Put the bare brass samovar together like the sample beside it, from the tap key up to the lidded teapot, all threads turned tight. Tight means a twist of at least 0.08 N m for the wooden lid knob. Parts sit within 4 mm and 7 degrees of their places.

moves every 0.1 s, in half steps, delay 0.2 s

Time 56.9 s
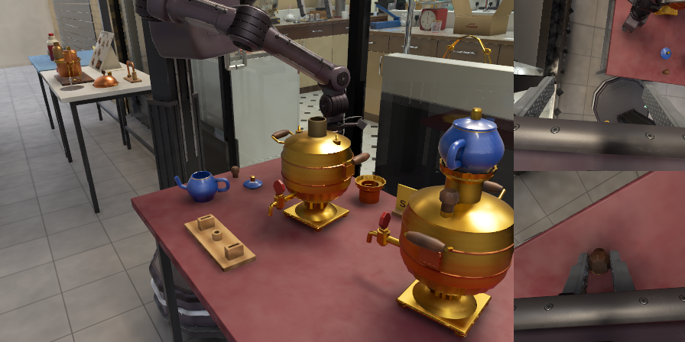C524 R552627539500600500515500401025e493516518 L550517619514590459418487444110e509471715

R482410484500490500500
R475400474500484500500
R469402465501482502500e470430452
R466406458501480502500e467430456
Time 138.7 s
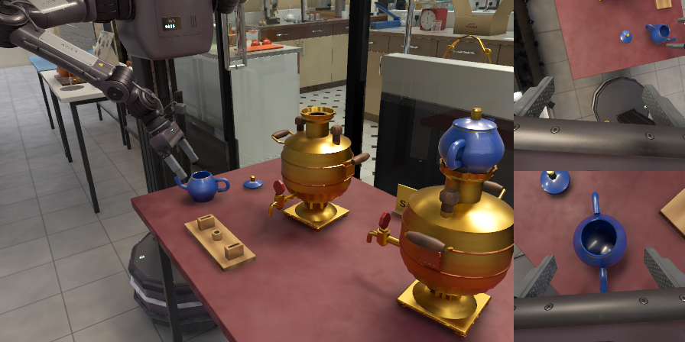C524 R448607513550586494488500401110e351505505 L522517594499590457404488476110e517472697

R511520500
R511522497500500500500
R516530499
R521536499
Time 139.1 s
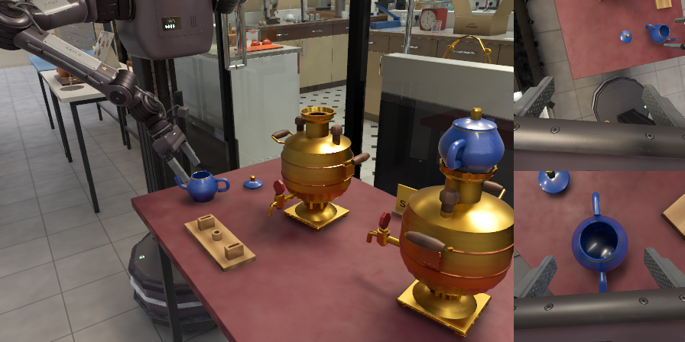C524 R450611513550586494490499401110e354507503 L522517594499590457404488476110e517472697

R521540499
R521538499
R517530500
R511520500500500500460e527506493
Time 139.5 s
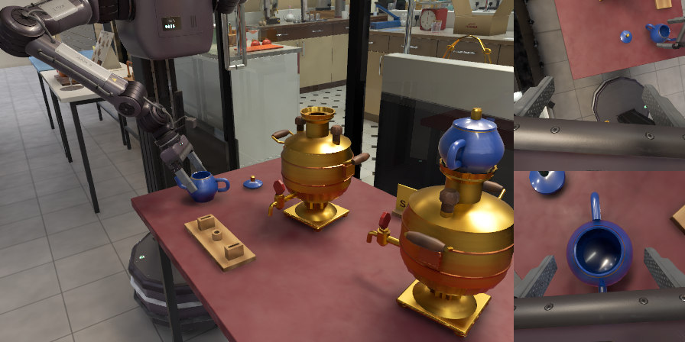C524 R454619513550587495490500401110e361511501 L522517594499590457404488476110e517472697

R506512500500500500460e518504496
R503506500500500500460e507504499
Re504500499
R500498500499500499460
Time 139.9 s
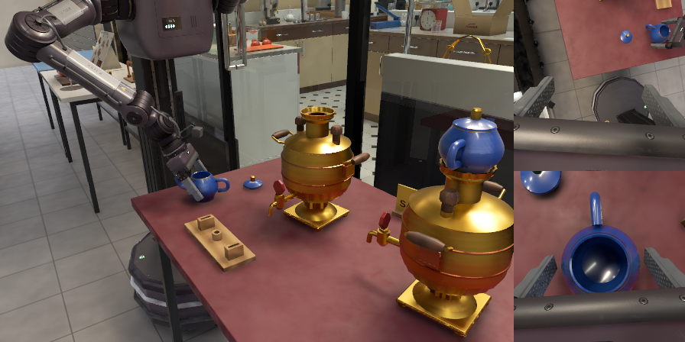C524 R457624512550587495490500401110e367514500 L522517594499590457404488476110e517472697

R499498501499500499490
R499498501500500500490
R499498501500500500490
hold
